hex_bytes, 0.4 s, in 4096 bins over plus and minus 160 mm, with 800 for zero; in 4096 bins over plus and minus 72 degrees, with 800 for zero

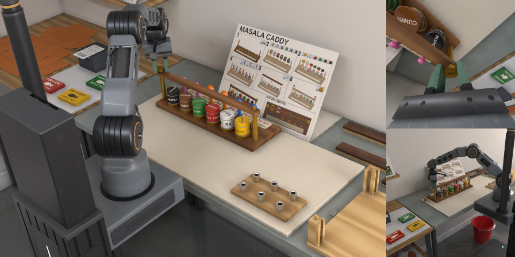R -202 929 1830, 0 100 0, -99 0 -11, 27. Base. Camera 1096, -5 55 83, 100 9 0

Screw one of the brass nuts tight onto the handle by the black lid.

8008008008007FF80F8D2800800800
